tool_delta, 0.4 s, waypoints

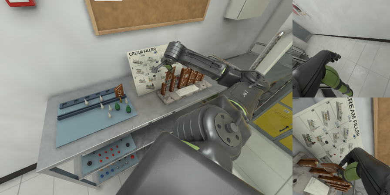R 146 360 580, 47 85 26, -42 -4 90, 0, tips 15 37 124, 16 56 125, 7 45 62, -10 42 56, -22 42 51. L -492 308 -310, -1 100 0, 99 1 -10, 96, tips 15 12 123, 21 -106 124, 4 -106 125, -13 -107 122, -28 -104 102. Base. Head -52 46. Camera 564, 0 72 70, 100 0 0

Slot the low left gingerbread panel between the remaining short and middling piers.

R509499515500500500500t500507498i501492497m500500500r500500500l500500500 L500500500 B500500500
